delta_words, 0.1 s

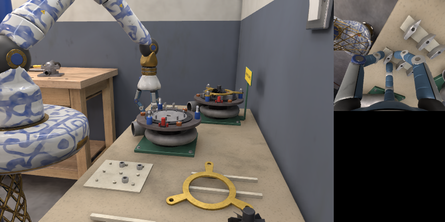R -69 291 988, -1 100 0, 99 1 -10, 26, tips 0 -21 147, 18 10 147, -18 10 147. Base. Camera 317, 0 28 96, 100 -1 0

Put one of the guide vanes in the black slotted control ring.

R right 0 tipaway 0 close 2t500502500i498498500m502499500 B500500500
